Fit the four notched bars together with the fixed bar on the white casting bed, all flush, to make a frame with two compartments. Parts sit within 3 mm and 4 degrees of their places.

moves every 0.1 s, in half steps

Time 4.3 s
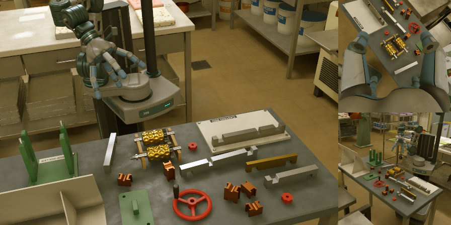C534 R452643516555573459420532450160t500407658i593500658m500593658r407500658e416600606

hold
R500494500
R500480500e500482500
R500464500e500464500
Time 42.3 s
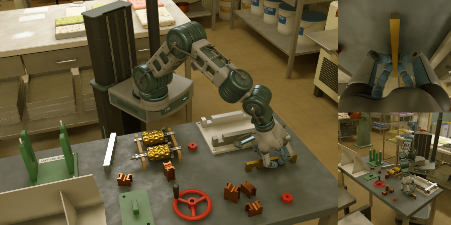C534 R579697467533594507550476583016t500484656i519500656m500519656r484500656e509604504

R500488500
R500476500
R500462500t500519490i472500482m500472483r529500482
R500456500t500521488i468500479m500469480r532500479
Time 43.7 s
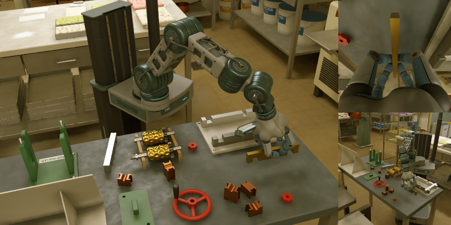C534 R579685467533594507550476583015t500484656i518500656m500518656r484500656e507601506

R498468518497512501500
R497456531495524502500
R495456537494532504500
R494464538494536504500
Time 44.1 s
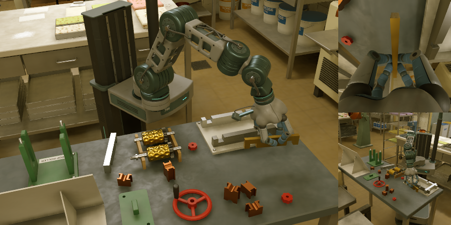C534 R578678473532595498566479573015t500484656i518500656m500518656r484500656e504595515

R495470537497540503500
R492470540497540501500
R491474542500538500500
R491478542502538501500
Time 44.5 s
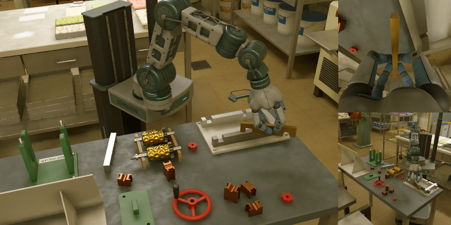C534 R577673481530595487584480551015t500484656i518500656m500518656r484500656e500589526

R491480542504538501500i465500475
R492484546504538499500
R490488545504540499500
R490490545504538499500
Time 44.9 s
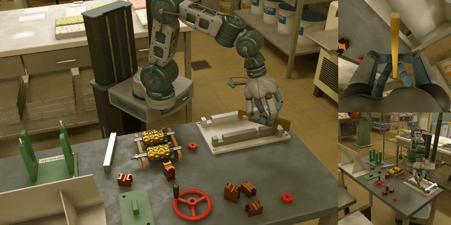C534 R575670490526595481595478523015t500484656i518500656m500518656r484500656e497587534

R490494545503538499500
R489498547503538499500
R489502547503538499500
R490506545503538499500
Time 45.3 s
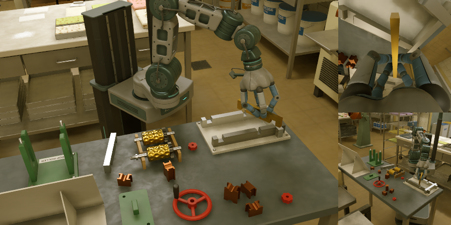C534 R572671500522595476597477495015t500484656i518500656m500518656r484500656e495586540

R489510543503540499500
R491514542502540501500
R492518540501538503500
R493524538499538502500
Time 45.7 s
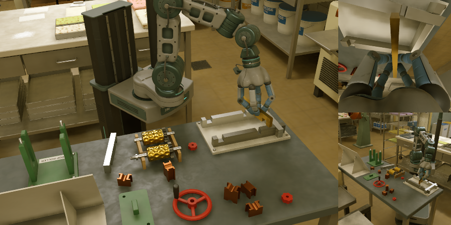C534 R570675508514595471591477467015t500484656i518500656m500518656r484500656e497586544

R493532536499534502500
R495538532499528504500
R497530520499516502500
R498518510
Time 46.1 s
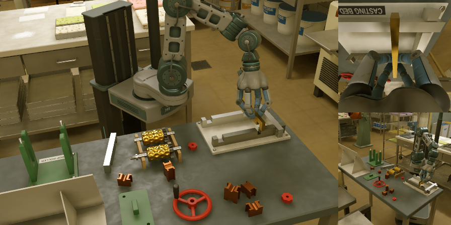C534 R569682514507594468585477452015t500484656i518500656m500518656r484500656e504586546

hold
R499498502500500500500
R500496500
hold
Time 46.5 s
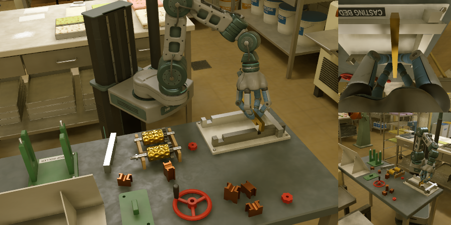C534 R569683514507594468585477452015t500484656i518500656m500518656r484500656e504586546

hold
hold
R500500500502500501500
R498504499
R498510499
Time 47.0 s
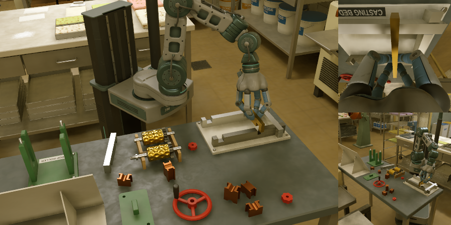C534 R569684514507595468585478452015t500484656i518500656m500518656r484500656e505586546

R498512499t500522487i465500474r534500476
R498514499
R500516500
R499516502
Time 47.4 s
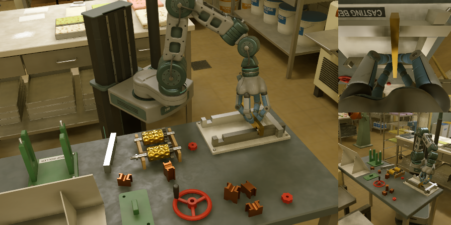C534 R569688513507595468585478452015t500484656i518500656m500518656r484500656e507586546

R499514502
R499512502
R498514499
R500514500
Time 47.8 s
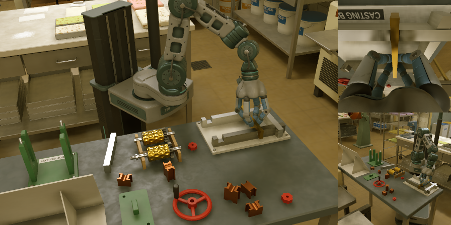C534 R569691514507595468585478452015t500484656i518500656m500518656r484500656e509587546

R498510499
R500508500
R500504500
R500500500
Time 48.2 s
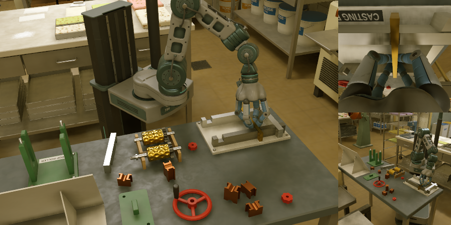C534 R569694514507595468585477452015t500484656i518500656m500518656r484500656e510587545

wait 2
R500502500t500511494i480500489m500482490r519500490
Rt500499500i499500500m500499500r501500500
Rt500498500i502500500m500502500r498500500
R498504499t500496500i504500500m500504500r496500500
R498504499t500489500i510500500m500510500r488500500
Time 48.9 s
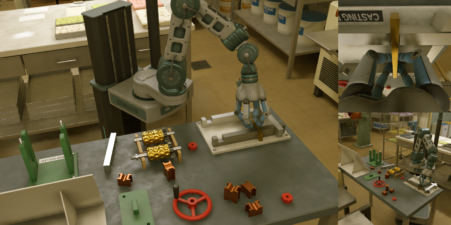C534 R569694514507595468585477452023t500480656i522500657m500522656r481500657e511587545

Rt500487501i512500500m500512501r487500500
Rt500490501i511500500m500511501
Rt500497501i503500501m500503501r496500501
R500496500r499500500
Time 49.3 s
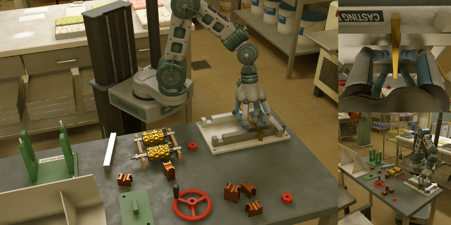C534 R569694514507595469585478452044t500469657i532500657m500532657r469500657e511587545

R500490500
R498470499e479498494
R497442497m500499500
R480424484
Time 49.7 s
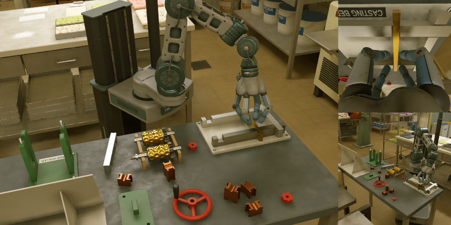C534 R568685513507595469585477452041t500470658i531500658m500531657r470500657e506586545

R459424466
R439430452499500496500
R427436450498500489500
R419442453495502483500
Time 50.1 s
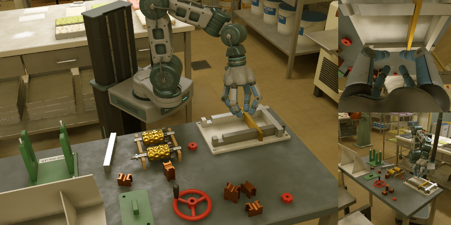C534 R555670503513594468583472452041t500470658i531500658m500530657r470500657e486586544

R416446456495502479500
R411450459490502479500
R407456462488504481500
R409460465488506487500
